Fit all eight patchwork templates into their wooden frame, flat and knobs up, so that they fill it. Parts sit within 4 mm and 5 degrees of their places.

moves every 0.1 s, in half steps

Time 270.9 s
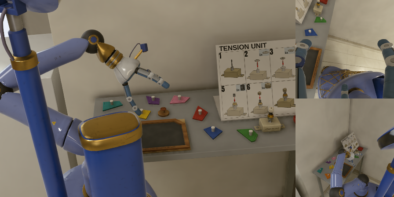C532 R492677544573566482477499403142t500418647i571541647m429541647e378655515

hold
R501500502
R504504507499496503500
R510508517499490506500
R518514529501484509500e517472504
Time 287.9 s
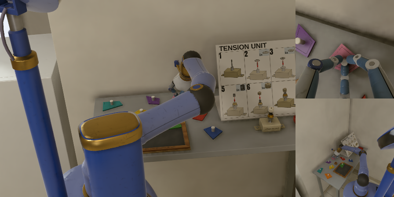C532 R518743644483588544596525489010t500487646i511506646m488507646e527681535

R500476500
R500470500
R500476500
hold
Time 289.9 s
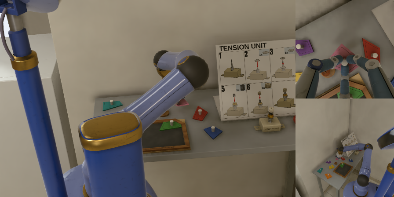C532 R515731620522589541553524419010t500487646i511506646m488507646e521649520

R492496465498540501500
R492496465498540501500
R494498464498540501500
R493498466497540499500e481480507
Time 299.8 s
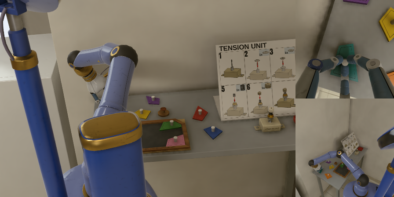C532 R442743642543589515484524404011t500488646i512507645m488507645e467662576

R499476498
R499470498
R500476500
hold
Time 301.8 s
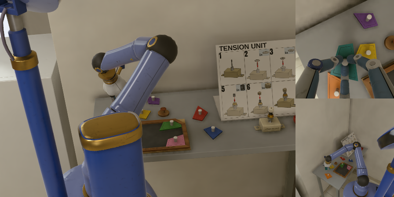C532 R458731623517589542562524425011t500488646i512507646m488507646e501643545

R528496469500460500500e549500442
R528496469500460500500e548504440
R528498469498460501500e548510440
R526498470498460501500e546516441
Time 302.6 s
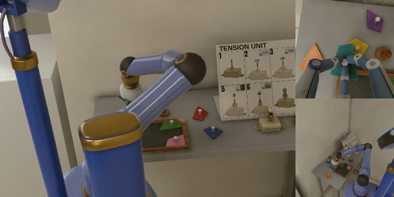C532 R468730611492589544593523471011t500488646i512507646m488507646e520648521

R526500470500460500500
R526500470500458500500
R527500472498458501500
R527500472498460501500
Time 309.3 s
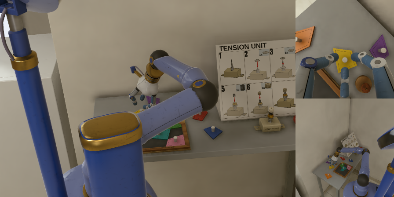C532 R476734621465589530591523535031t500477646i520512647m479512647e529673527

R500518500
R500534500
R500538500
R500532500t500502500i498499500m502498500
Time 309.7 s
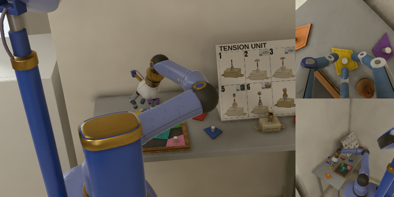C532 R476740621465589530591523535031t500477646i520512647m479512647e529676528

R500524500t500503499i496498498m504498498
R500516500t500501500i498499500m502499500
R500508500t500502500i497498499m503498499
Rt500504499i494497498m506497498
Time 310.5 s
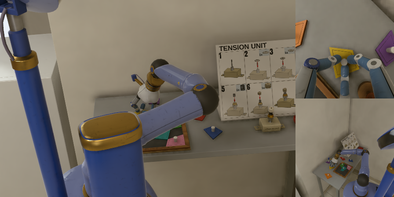C532 R477744622465589530591523535013t500484645i512507644m488507644e529678528

Rt500501502i500500503
Rt500502502i499500502m496502502
Rt500504501i498499501
Rt500502499i496498498m504498499
Rt500503498i495497497m507496498
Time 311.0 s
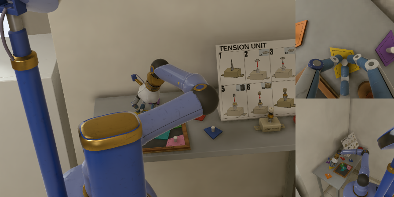C532 R477743621465589530591523535013t500486647i511507647m486508646e529678528

R500494500t500502498m505497498
R500486500t500503499i496497498
R500476500t500504499i495497498m504498499
R500470500
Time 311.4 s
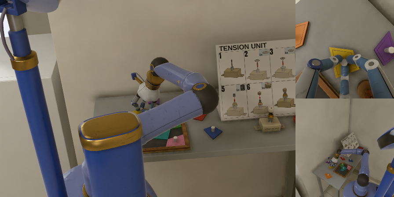C532 R477741621465589530591523535011t500486647i511506646m488507646e529676528

R500476500m505497498
Rt500503498
hold
hold
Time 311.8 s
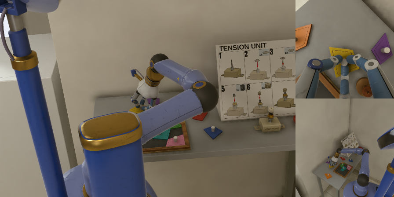C532 R477738621465589530591523535011t500486646i511506647m488507647e529675527

R501494494500510500500
R502488492500520500500
R502486487499530498500i496496498e499470479
R503490486499536498500e496464479
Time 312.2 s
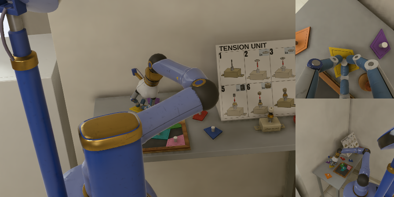C532 R477736620470589534594523523011t500486646i511506647m488507646e529671525

R502492485500538500500
R504492483500540500500t500504498i495496497m506497497
R502494485497540499500t500505498i494496496
R502496485497538499500m507496496
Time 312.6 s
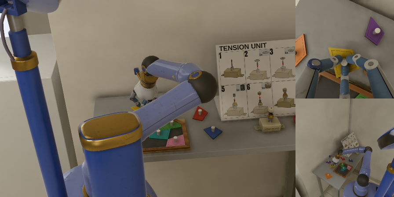C532 R478735617481589540597523496010t500486646i511505646m488507646e526661521

R502496485499538498500
R504496483500540500500i494496497
R502496485498540501500e480462498
R503496486497540499500e480466503
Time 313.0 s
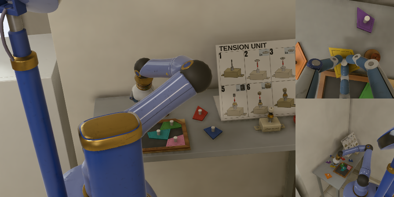C532 R479734614493590544592523469010t500486646i511505646m489507646e522652520

R503496486499540498500
R503496486499540498500
R502496485498538501500
R502498485498538501500
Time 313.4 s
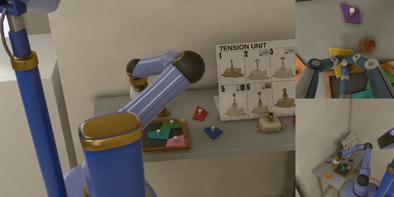C532 R480733611505590543580522444010t500486646i511505646m489507646e517645521

R502498485499540498500e480478513
R503496486499540498500e479480515
R504498488497540499500
R503498486498540501500m506495497
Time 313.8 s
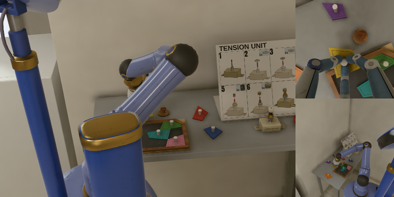C532 R481733608517591539561522423010t500486646i511505646m489507646e513640524

R503498486500540500500
R503498486499538498500
R503498486497538499500e482492520
R503498486498540501500
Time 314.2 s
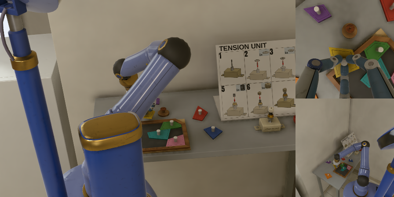C532 R482733605527591532537521409010t500486646i511505646m488506646e508637527

R504498488500540500500
R503500489500540500500
R503500489498538501500
R503500486498538501500e488500519
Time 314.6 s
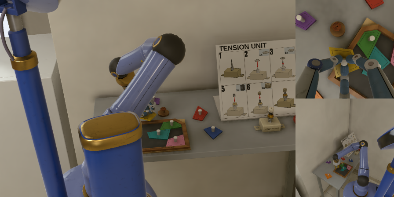C532 R482733603533591525513521403010t500486646i511505646m488506646e504635531

R503498486500540500500e490500518
R504500488500540500500i495496497m505496497
R504500488498540501500m506496496
R504502488498538501500t501504498m505497497
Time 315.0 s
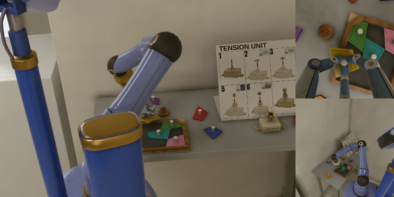C532 R484733599538592512481521404010t500486646i511505646m488506646e502635534

R504502488500538500500i496497498m504497498
R503502486500538500500
R503502486498540501500e497508514
R506506487498540501500
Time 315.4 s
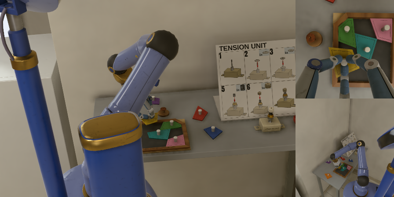C532 R484733596539592501455520413011t500486646i511505646m488506646e500635537

R505510490500534500500m504497498
R502514492500526500500
R500520496500514500500
R502526499
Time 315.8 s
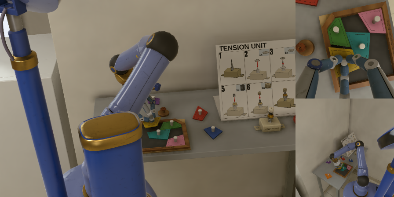C532 R485737594538592493439520423011t500486646i511505646m488506646e500637540

R500518500500500500500
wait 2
R500500500
hold
R500504500501504502500
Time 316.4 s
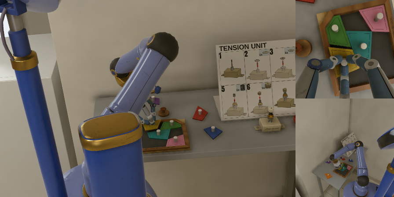C532 R485739594538592493439520423011t500486646i511505646m488506646e500638541

R500508500501506502500
R500508500501506502500
R500506500
R500506500
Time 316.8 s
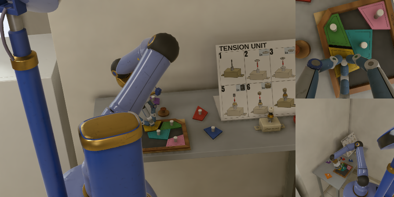C532 R485741594537593492436520426011t500486646i511505646m488506646e501639542

R500506500
R500504500
R502504499
R507502500e509506499
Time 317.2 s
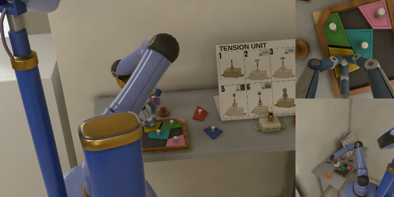C532 R485742594537593492436520426011t500486646i511505646m488506646e501640542

R513500502
R513500502
R506502501
R500502500
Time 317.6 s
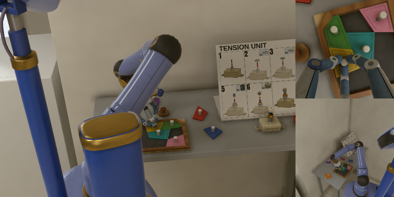C532 R487742594537593492436520426011t500486646i511505646m488506646e502641542

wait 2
Rt500503499i497498499m503498498
Rt500501500i499499500m501499500
Rt500499500i501500500m499500500
Rt500499500i501501500m499501500
Rt500498500i502501500m498501500
Rt500498500i502501500m498501500
Rt500497500i503501500m497502500
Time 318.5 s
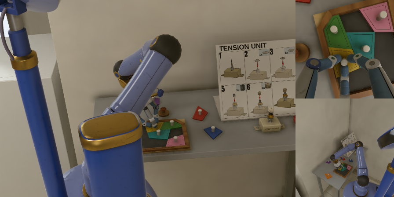C532 R487742594537593493436520426016t500483647i514506647m486508646e502641542

Rt500498500i503503500
hold
hold
R500498500
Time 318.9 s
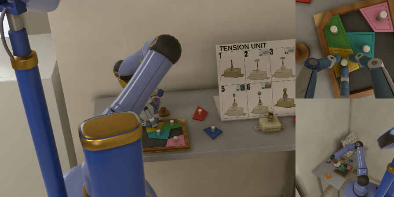C532 R487742594537593493436520426021t500481647i516509647m485509646e502641542

R500488500
R499476503t500498500i502501500m497502501
R499468522499494498500t500496500i504502500m495503501
R500464547499484498500t500496500i504502500m496502500
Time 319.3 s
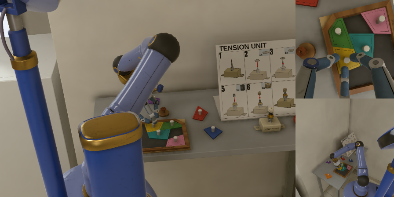C532 R487737597538592493438520424027t500478647i519510647m481511647e501639541

R500468573500476496500e490514525
R501474589500472496500m499501500
R499482597501468494500
R500486599501466494500
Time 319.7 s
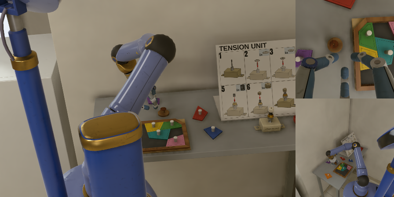C532 R487732615541591501456521413031t500477647i520511647m480512647e498643548

R500490599503466493500
R499494602503466493500e482538546
R499500602503466493500
R500506596504468495500
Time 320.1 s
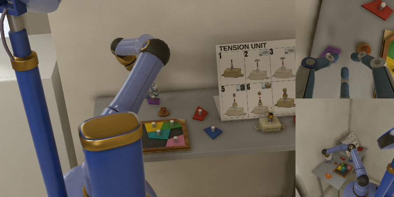C532 R487731636543590511478522405031t500477647i520511647m480512647e494650558

R499516575504474495500
R501520551504482495500
R500514526503490498500
R501506509
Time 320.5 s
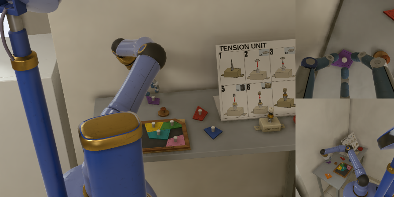C532 R487735646543589516489523403031t500477647i520511647m480512647e491656563

hold
hold
R500516500
R500532500
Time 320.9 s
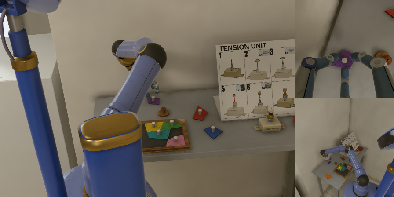C532 R487737646543589517489524404031t500477647i520511647m480512647e491657563

R499538503
R498534501t500502500i498499500m502499500
R500524500t500504499i495497498m505497498
R500516500t500502500i498499500m502499500
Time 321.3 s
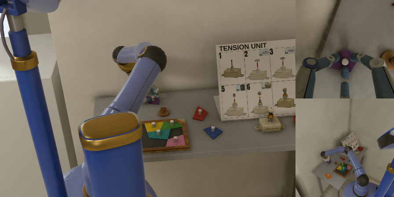C532 R487743646543589517489524404025t500479646i518510646m483510646e491660565

hold
R499502498
Rt500503500i498499500m501499501
Rt500505500i495498500m503498501
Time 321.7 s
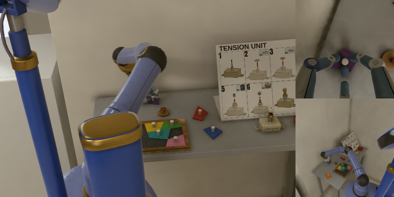C532 R487744646543589517489524404022t500481647i517510647m484509646e491660565

Rt500505500i495498500m503498501
Rt500505500i495497500m504498500
Rt500502499i498499499m502499499
Rt500505498i493496497m507496497
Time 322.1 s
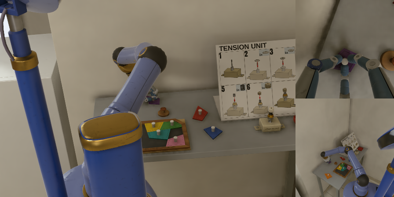C532 R487744646543589517489524404013t500486646i513508647m488507646e492660565

Rt500504498i495497497m505497497
R500494500t500503499i496497498m503498498
R500486500m503498498
R500474500
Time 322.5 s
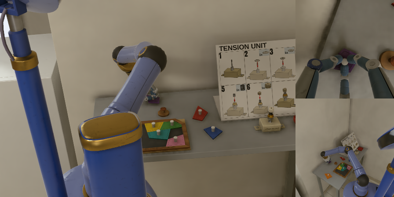C532 R487742646543589517489524404011t500486646i512507646m489506646e491660565

R500468500e505490492
R500478500
R500492500
hold
hold
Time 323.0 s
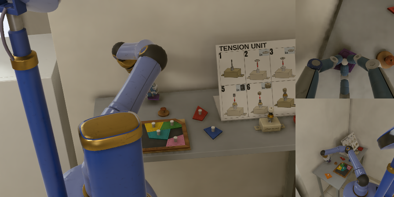C532 R487738646543589517489524404011t500486646i512507646m489506646e492658564

R504488488500492500500
R509476476500482500500
R515472463500472500500
R518478456500466500500
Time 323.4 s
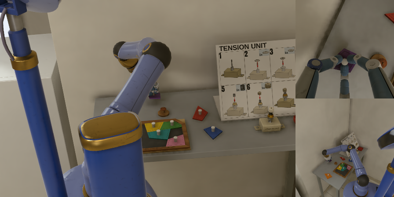C532 R489735642541588522500524403011t500486646i512507646m489506646e496653558

R520482452500462500500t500504498i495496497m505498498
R519484451500462500500t500505498
R517488452498462501500m506497498
R517490452498462501500e541480430
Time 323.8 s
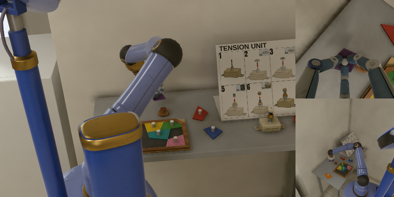C532 R492731632534588533527525407010t500486646i512507646m489506646e504645544

R517492452498462501500i494496497
R517492452499462503500m505497497
R517492452499462503500
R517492452500462500500
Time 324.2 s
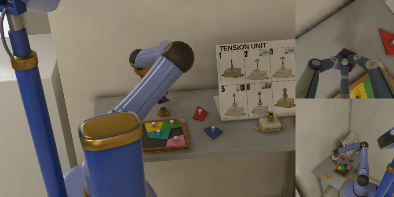C532 R496729622524588541551525418010t500486646i512507646m490506646e512641529

R518494454500462500500
R518496454498462501500e534512425
R518498454499462503500
R519498455499462503500
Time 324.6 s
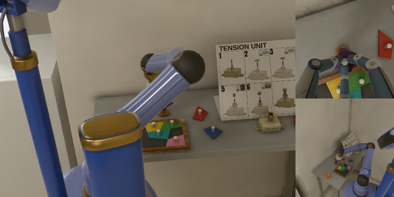C532 R499728613512588546572525435010t500486646i512507646m490506646e518643513

R519498455498462501500
R518500454498462501500
R518500454500462500500
R517500455500462500500
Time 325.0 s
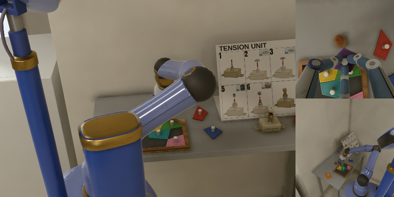C532 R503728603499588548587524457010t500486646i512507646m490506646e524648498

R518502456498462501500
R518502456499462503500
R518506456501462502500
R517508455500460500500
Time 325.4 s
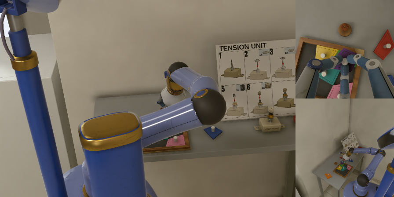C532 R506728594486588546595525482010t500486646i512507646m490506646e528659486

R518512456500460500500
R519518458498462501500
R516528465498468501500
R511536472498476501500
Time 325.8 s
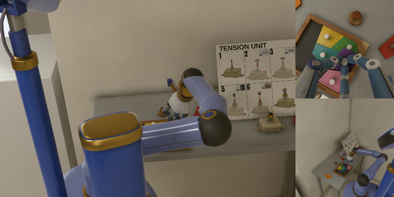C532 R509731585475588542597525505010t500486646i512507646m490506646e531670478

R507538484
R503534493499496498500t500504498i496497498m504497498
R500520500t500503499i497497499m503498499
Rm503498498
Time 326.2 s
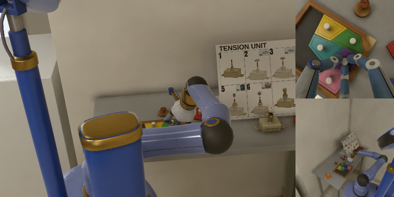C532 R510739582472588539596525513011t500486646i512507646m489506646e532675477

hold
hold
R500504500498504501500
R501506497497506499500
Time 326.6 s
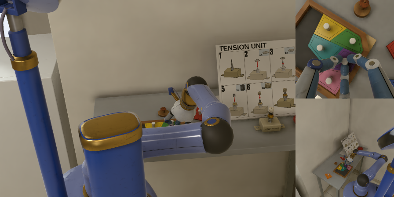C532 R510739583473588539596525511011t500486647i513507647m489506646e532675477

R501508497
R500506500
R500506500
R500506500
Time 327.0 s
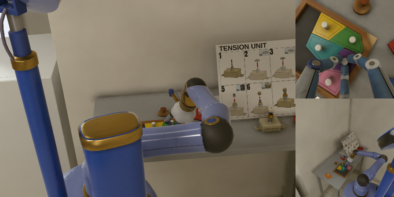C532 R510741582474588539596524510011t500486647i513507647m489506646e532674478

R500504500
R500504500
Rt500504498i496498498m502498499
R498502501500502500500
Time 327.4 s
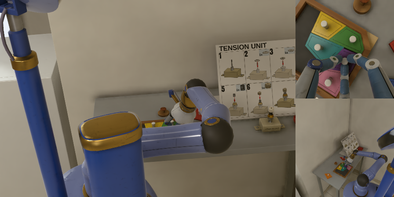C532 R510741582474588539596524510011t500486647i513507647m490506645e532675478

Ri495497497
R498504501t500505498i494497497m503497499
Rt500505497m504497498
hold
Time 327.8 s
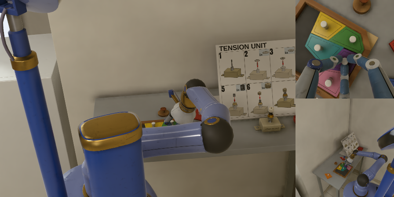C532 R510742582474588539597524509011t500486646i513507647m490506645e532674478

hold
R500500500
R500494500t500504499m503498499e501508494
R500488500i496497498m502499499e501504497
